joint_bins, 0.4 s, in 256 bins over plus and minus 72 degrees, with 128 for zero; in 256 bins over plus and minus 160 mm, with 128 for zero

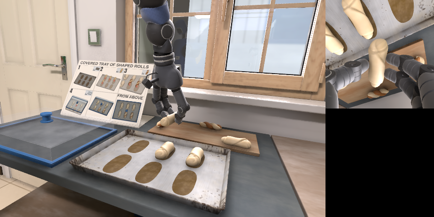R joints 4 130 -54 108 -26 8 82, 408 -937 109, 19 -26 -95, 93 36 9, 27, tips 0 -31 176, 15 20 177, -15 18 177. Torso joints 606. Base. Camera -160 -711 281, 92 -31 -24, -31 -95 5

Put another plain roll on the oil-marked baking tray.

125 133 129 147 136 109 100 21 128 128 128 128 128 128 128 128 128 128 128 128 128
